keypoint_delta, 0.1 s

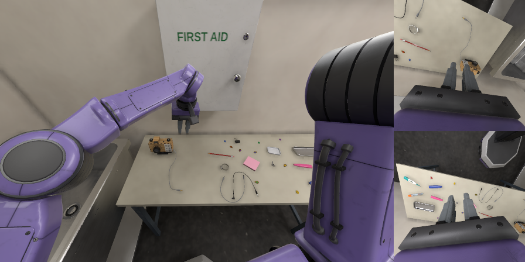R 500 321 234, 0 100 0, -92 0 -40, 22. L -56 347 413, -15 98 12, -98 -13 -15, 18. Base. Head -16 41. Camera 686, 0 65 76, 100 0 0

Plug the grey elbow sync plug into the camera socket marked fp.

R457538526497500506503500495 L498542487465475546463489535 B500500500
